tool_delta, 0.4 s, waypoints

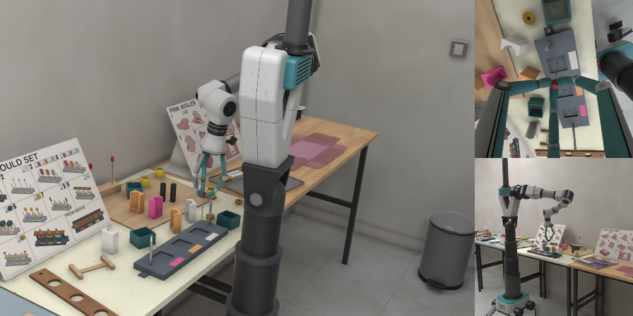R -40 752 1662, -12 99 -1, 26 3 -97, 7, tips 0 -10 199, 10 6 199, -7 4 199. Base. Camera 1705, 3 35 94, 100 -9 0

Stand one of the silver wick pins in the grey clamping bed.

R502500517500500500493t501505498i492494496m505498498 B500500500
